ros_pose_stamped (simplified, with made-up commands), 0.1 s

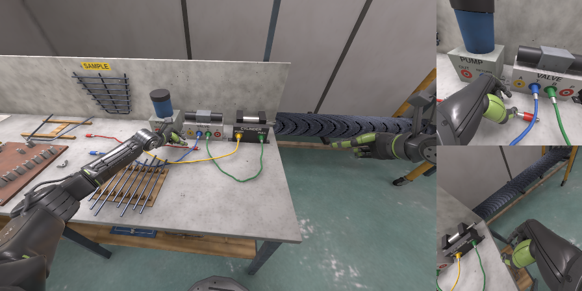R 517 -333 207, 39 70 -59, 67 -66 -34, 14, tips 15 26 125, 15 67 125, 6 43 74, -10 40 66, -21 39 59. L 662 230 40, 30 -59 -75, -89 -46 0, 14, tips 15 -27 124, 15 -67 125, 6 -43 74, -10 -40 66, -22 -40 60. Base. Camera 105 7 552, 72 7 -69, 10 -99 0
right_pose: {position: {x: 0.5174, y: -0.3326, z: 0.2066}, orientation: {x: -0.850, y: -0.273, z: -0.330, w: 0.306}}
right_gripper: {position: 0.0142}
right_thumb: {thumb_x: 0.0150, thumb_y: 0.0261, thumb_z: 0.1245}
right_index: {index_x: 0.0151, index_y: 0.0674, index_z: 0.1255}
right_middle: {middle_x: 0.0063, middle_y: 0.0433, middle_z: 0.0743}
right_ring: {ring_x: -0.0097, ring_y: 0.0401, ring_z: 0.0662}
right_little: {little_x: -0.0211, little_y: 0.0393, little_z: 0.0593}
left_pose: {position: {x: 0.6618, y: 0.2302, z: 0.0403}, orientation: {x: 0.798, y: -0.487, z: 0.302, w: 0.185}}
left_gripper: {position: 0.0138}
left_thumb: {thumb_x: 0.0149, thumb_y: -0.0265, thumb_z: 0.1243}
left_index: {index_x: 0.0152, index_y: -0.0670, index_z: 0.1253}
left_middle: {middle_x: 0.0062, middle_y: -0.0435, middle_z: 0.0740}
left_ring: {ring_x: -0.0098, ring_y: -0.0400, ring_z: 0.0663}
left_little: {little_x: -0.0216, little_y: -0.0395, little_z: 0.0596}
base: {forward: 0.0000, left: 0.0000, turn_left: 0.000}

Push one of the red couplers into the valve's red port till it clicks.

right_thumb: {thumb_x: 0.0150, thumb_y: 0.0259, thumb_z: 0.1245}
right_index: {index_x: 0.0149, index_y: 0.0671, index_z: 0.1254}
right_middle: {middle_x: 0.0062, middle_y: 0.0434, middle_z: 0.0745}
right_ring: {ring_x: -0.0098, ring_y: 0.0401, ring_z: 0.0663}
right_little: {little_x: -0.0216, little_y: 0.0394, little_z: 0.0594}
left_pose: {position: {x: 0.6603, y: 0.2272, z: 0.0372}, orientation: {x: 0.784, y: -0.511, z: 0.293, w: 0.197}}
left_gripper: {position: 0.0141}
left_thumb: {thumb_x: 0.0148, thumb_y: -0.0268, thumb_z: 0.1245}
left_index: {index_x: 0.0150, index_y: -0.0673, index_z: 0.1253}
left_middle: {middle_x: 0.0062, middle_y: -0.0435, middle_z: 0.0735}
left_ring: {ring_x: -0.0098, ring_y: -0.0400, ring_z: 0.0665}
left_little: {little_x: -0.0214, little_y: -0.0396, little_z: 0.0597}
base: {forward: 0.0001, left: -0.0001, turn_left: 0.000}
